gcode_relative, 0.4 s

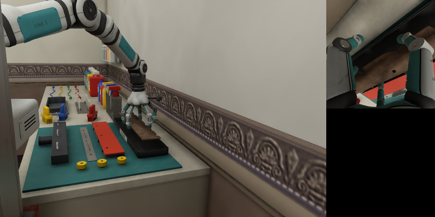R 635 -403 72, 1 -5 -100, -21 98 -5, 130, tips 0 -72 147, 68 -23 147, 42 60 147, -42 60 147, -69 -23 147. Camera -502 -309 411, 96 -17 -23, -17 -99 3

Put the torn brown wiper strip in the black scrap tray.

G91 G1 X-1.3 Y0.9 Z-24.6 A-0.6 B-0.1 C-0.5 S114.5
M100 (index) 0.8 2.0 -1.0
M100 (middle) 0.0 -1.7 -1.0
M100 (ring) -0.9 -1.1 -1.1
M100 (little) 0.9 1.4 -1.0
